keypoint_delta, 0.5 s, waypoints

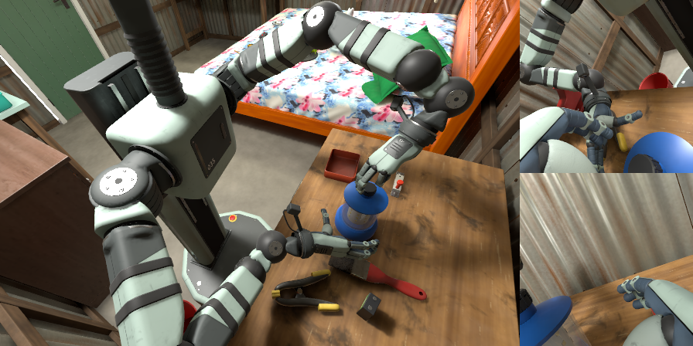R 166 524 277, 65 26 71, 74 0 -68, 81, tips 12 -28 93, 17 107 93, 3 108 94, -11 107 90. L 216 427 334, 0 100 1, 88 0 48, 69, tips 13 3 105, 20 -76 106, 5 -82 105, -8 -33 55. Base. Camera 1398, -8 75 66, 99 10 0

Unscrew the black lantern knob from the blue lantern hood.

R544514557t500500500i500501500m500500500r500500500 L501507503481500485519500517t500486500i500508500m500514500r500500500
